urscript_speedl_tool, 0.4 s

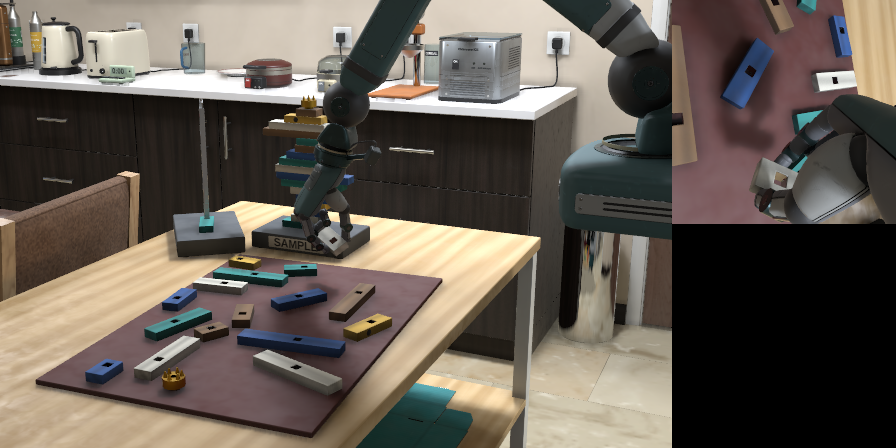R -7 442 1452, 36 90 26, -88 42 -22, 12, tips 16 28 124, 15 66 125, 7 44 66. Base. Camera 526, 0 27 96, 100 1 0

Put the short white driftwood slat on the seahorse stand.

speedl(in_tool([-0.014, -0.043, 0.000, 0.37, -0.47, -1.49]), a=5)
rq_move(255)
set_thumb([0.000, 0.000, 0.000])
set_index([0.000, 0.000, 0.000])
set_middle([0.000, 0.003, -0.007])
set_base([0.000, 0.000, 0.000])
